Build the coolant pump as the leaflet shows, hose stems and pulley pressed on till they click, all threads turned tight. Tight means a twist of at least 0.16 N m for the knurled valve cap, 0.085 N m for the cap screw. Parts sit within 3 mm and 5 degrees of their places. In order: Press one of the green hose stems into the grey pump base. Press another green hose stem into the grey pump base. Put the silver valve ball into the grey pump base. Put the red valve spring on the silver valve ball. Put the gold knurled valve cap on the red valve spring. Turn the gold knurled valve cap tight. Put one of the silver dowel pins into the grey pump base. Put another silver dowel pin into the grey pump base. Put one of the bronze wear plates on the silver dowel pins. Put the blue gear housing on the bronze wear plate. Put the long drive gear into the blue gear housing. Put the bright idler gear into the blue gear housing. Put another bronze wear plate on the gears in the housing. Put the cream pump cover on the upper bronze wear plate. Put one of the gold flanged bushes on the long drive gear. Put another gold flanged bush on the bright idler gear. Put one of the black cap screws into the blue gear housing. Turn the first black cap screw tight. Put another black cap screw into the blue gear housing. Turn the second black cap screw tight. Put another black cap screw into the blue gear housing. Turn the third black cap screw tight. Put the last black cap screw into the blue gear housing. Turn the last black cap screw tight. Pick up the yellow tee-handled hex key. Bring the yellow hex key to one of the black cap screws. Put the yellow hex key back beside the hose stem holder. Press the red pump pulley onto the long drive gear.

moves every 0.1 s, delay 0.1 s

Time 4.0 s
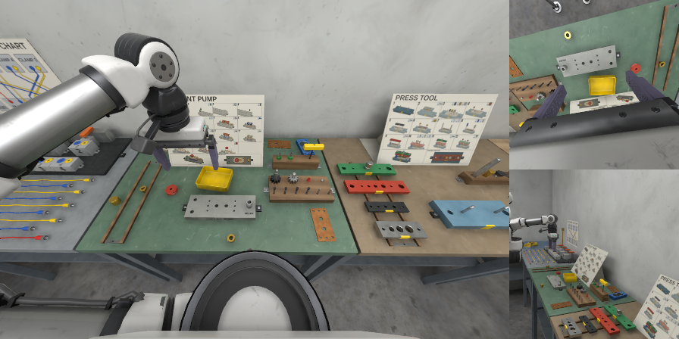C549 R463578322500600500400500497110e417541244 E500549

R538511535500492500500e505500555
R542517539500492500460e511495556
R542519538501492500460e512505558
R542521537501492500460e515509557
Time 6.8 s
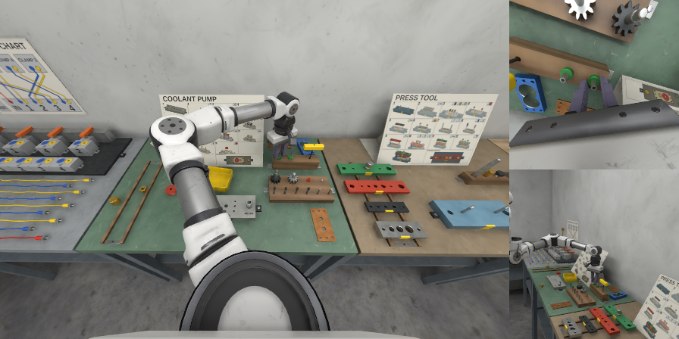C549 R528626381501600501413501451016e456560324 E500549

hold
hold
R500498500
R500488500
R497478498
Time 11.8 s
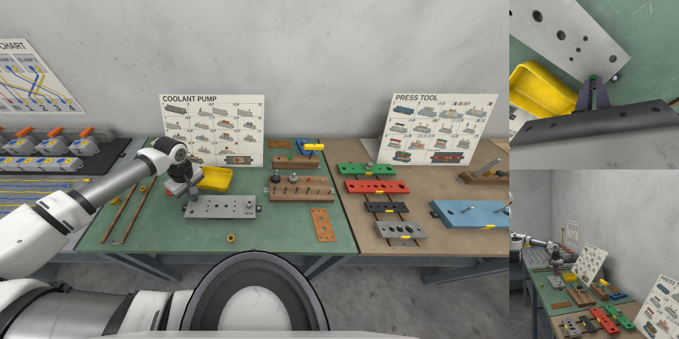C549 R445634333500600501439500421014e411561249 E500549

hold
R500493500
R500478500
R508470504500500500504
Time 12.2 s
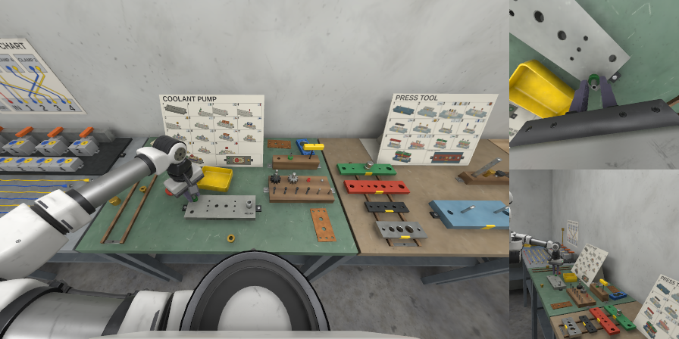C549 R445631333500600501439500421022e412559249 E500549

R523472512500499499500
R538480519
R548486525500498500500
R553489527
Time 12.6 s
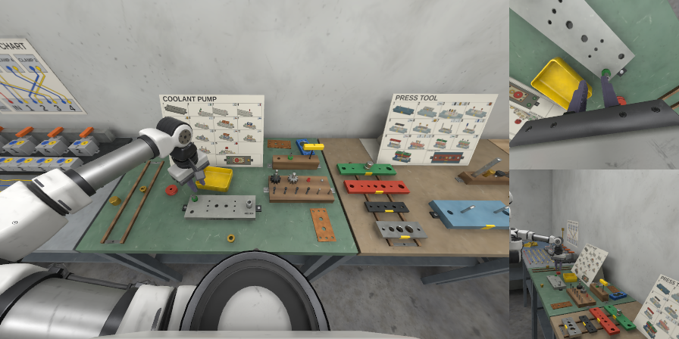C549 R454621338501600501439501421026e413554256 E500549

R555492528500498500500
R555494528500498500500
R555495528500498500500
R555496527500498499500
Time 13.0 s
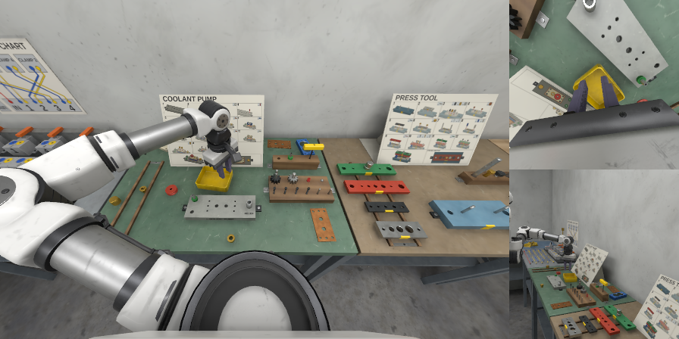C549 R481616351500600500442500419026e423550285 E500549

R555497527500498499500
R555498528501498500500
R555498528501498500500
R555499527
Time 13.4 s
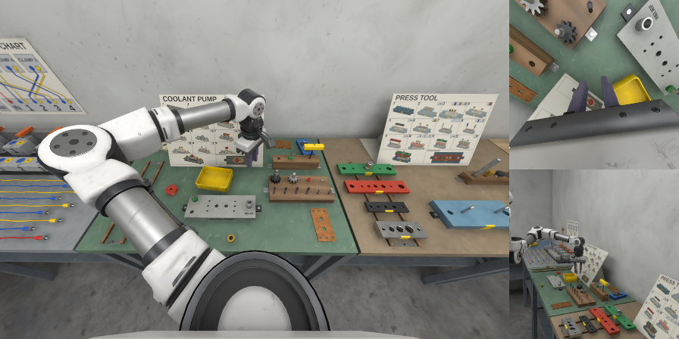C549 R505615363500600500445500417026e438549306 E500549

R555501527500498500500
R553503527
R551505526501498499500
R543507522501498499500
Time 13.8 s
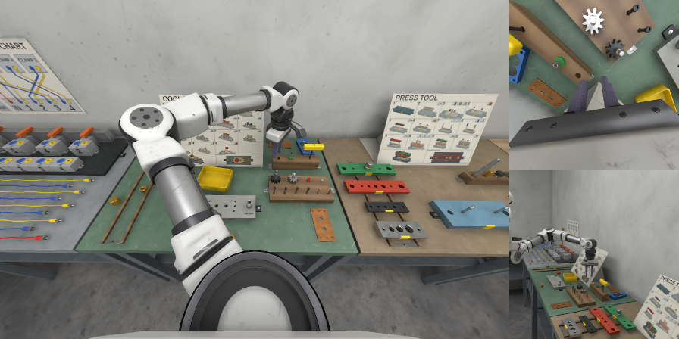C549 R528616374500600499447500415026e457551322 E500549

R530510516
R517509510
R507504504
hold
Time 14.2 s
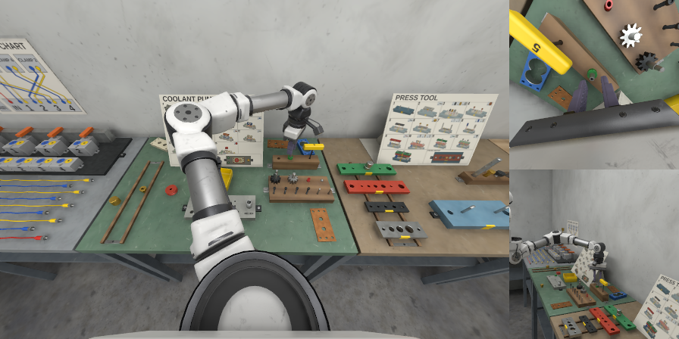C549 R540619380501600500448500415026e466554328 E500549

R499500500
R499500500500499500500
hold
hold
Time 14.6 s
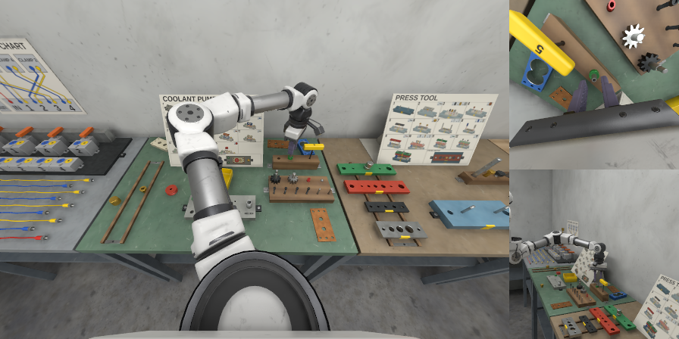C549 R540619380501600500449500414026e466554328 E500549

R500504500
R500509500
R500513500
R500515500
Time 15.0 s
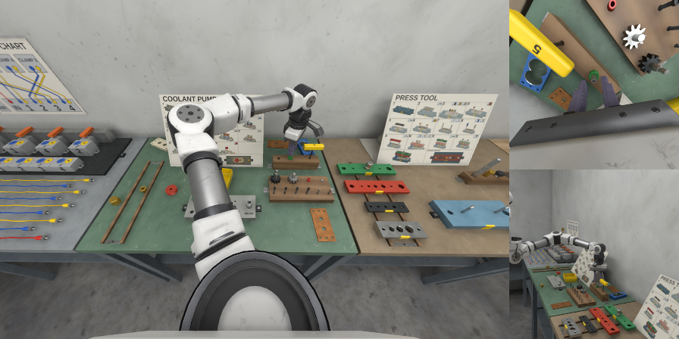C549 R540621380501600500449500414026e466555328 E500549

R500513500
R500509500500500500474
hold
R500502500
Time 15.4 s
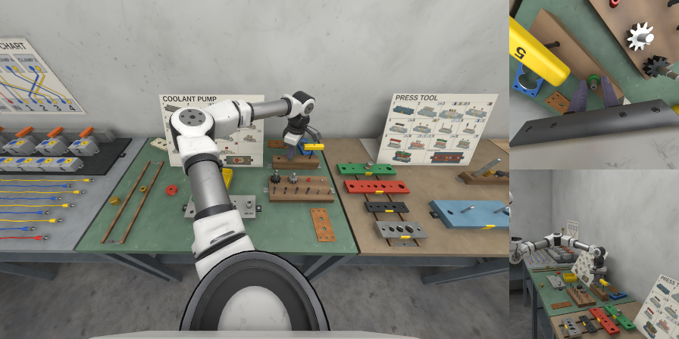C549 R540626380501600500449500414026e465557328 E500549

hold
hold
hold
hold
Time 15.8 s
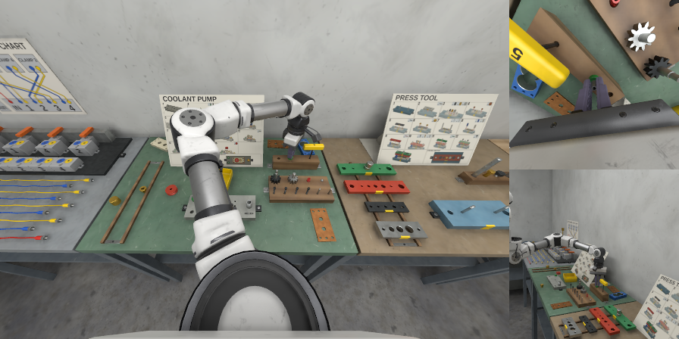C549 R540627380501600500449500414009e465558328 E500549

hold
R500497500
R500488500
R497478498
R483477490
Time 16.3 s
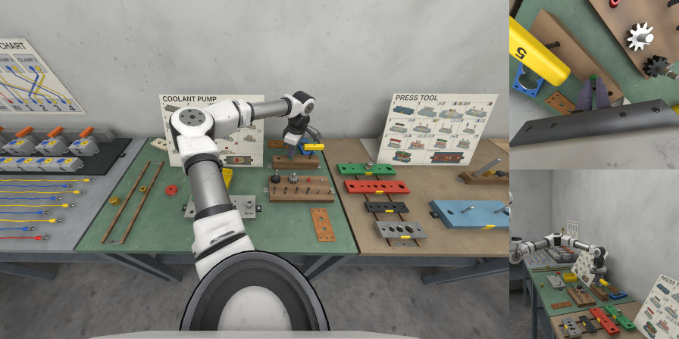C549 R540625380501600500449500414009e465557328 E500549

R467481480e468482479
R454489471500499500500
R448494466
R445499465
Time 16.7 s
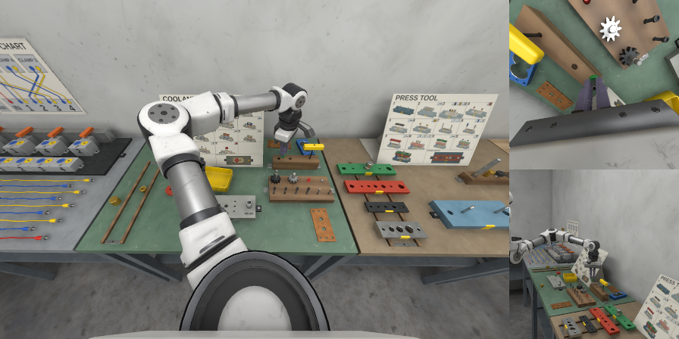C549 R525617371501600501450501414009e448549315 E500549

R445501465
R445502465499499500500
R445503465
R445505465500499501500
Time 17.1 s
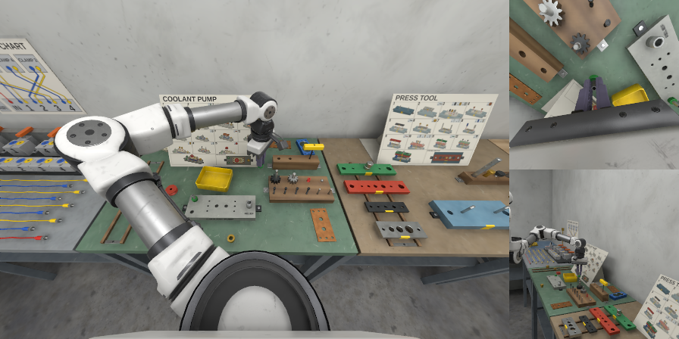C549 R504617358501600501450501413009e433548300 E500549

R444506465500499501500
R445506465499499500500
R445507465499499500500
R445508465
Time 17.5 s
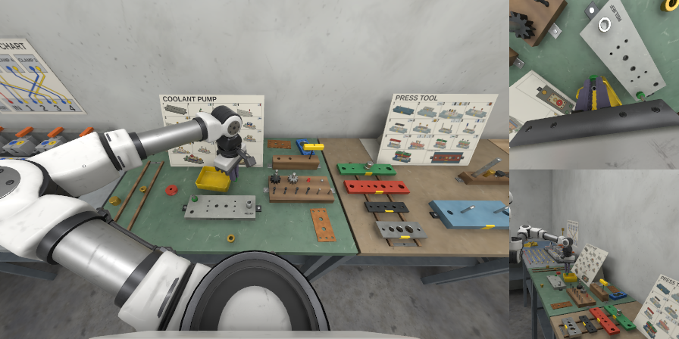C549 R477620341501600501451501413009e417550268 E500549

R446509465
R449511467499499500500
R453513470
R463514477500499501500
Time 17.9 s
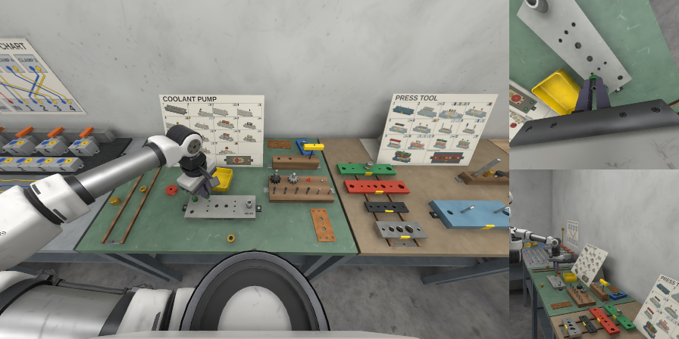C549 R454624326501600501452501412009e413554243 E500549

R475513484500499501500
R488508492
hold
hold
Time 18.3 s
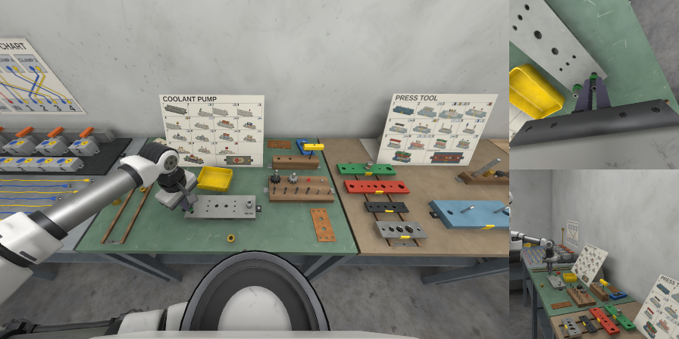C549 R445628321500600501453501412009e413556236 E500549

hold
R500503500
R500507500
R500509501
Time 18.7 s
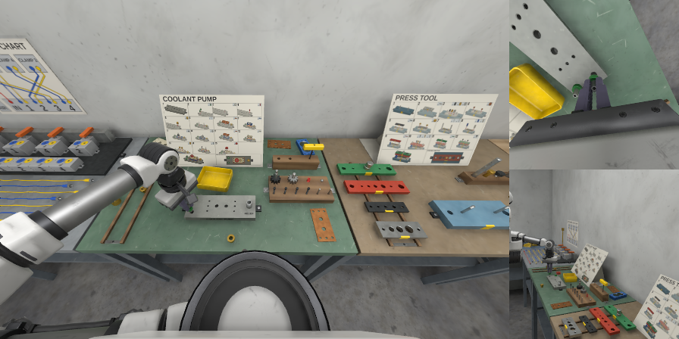C549 R445629321500600500453500412009e413556236 E500549

R501509501
R500508500
R500508500
R500509500
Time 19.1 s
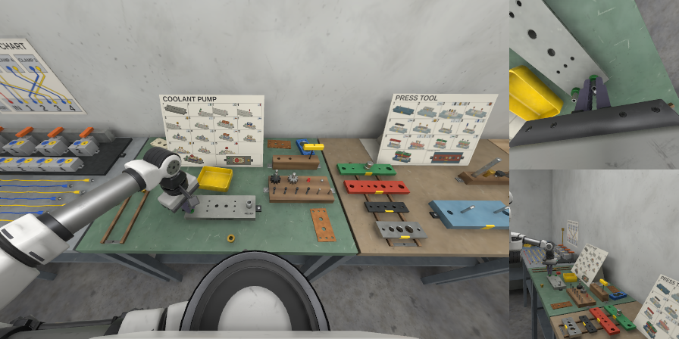C549 R445633321500600501453500412009e412558237 E500549

R500510500
R500513500
R500516500
R500517500
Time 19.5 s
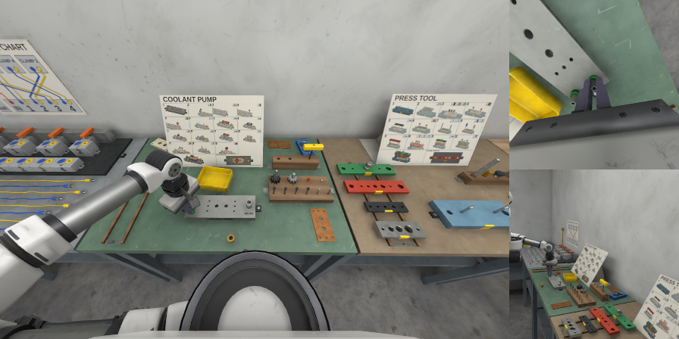C549 R445634321500600501453501412009e412559238 E500549

hold
hold
R500510500
R500503500
R500500500
